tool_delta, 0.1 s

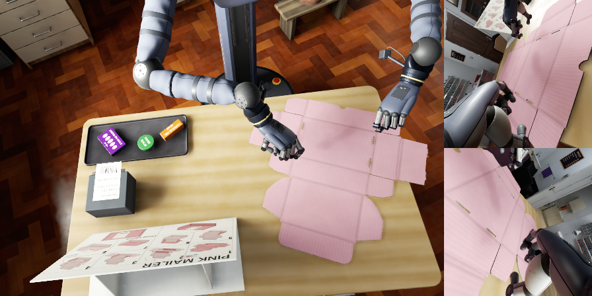R 81 905 414, -5 93 -36, 91 -10 -39, 29, tips 16 17 107, 16 77 108, 6 44 74, -10 40 66, -21 39 59. L 397 897 493, 11 94 -34, 76 14 64, 30, tips 16 -16 107, 16 -77 108, 6 -44 74, -10 -40 66, -21 -39 60. Camera 943, -9 89 44, 99 10 0

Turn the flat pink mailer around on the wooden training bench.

R497490509503493512499t500500501i500499500m500500500r500500500l500500500 L486511506511495526499t500500500i499500501m500500500r500500500l500500499
